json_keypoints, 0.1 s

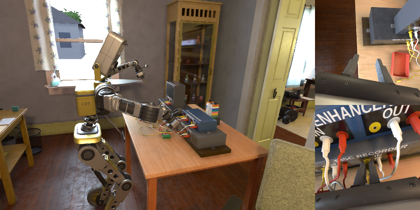R 514 -249 861, 68 -3 -73, -4 -100 0, 10. L 461 407 1052, 48 -15 -87, -31 -95 0, 45. Base. Camera -34 -1261 1409, 33 89 -31, 94 -34 2
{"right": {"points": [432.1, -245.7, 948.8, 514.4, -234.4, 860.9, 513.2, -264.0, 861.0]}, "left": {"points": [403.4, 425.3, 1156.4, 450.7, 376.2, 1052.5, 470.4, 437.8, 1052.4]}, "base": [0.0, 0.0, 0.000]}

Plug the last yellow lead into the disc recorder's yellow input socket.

{"right": {"points": [431.1, -245.9, 948.6, 513.4, -239.5, 861.0, 512.6, -259.5, 861.1]}, "left": {"points": [403.3, 425.3, 1156.3, 450.6, 376.2, 1052.4, 470.3, 437.8, 1052.4]}, "base": [0.1, 0.0, 0.000]}
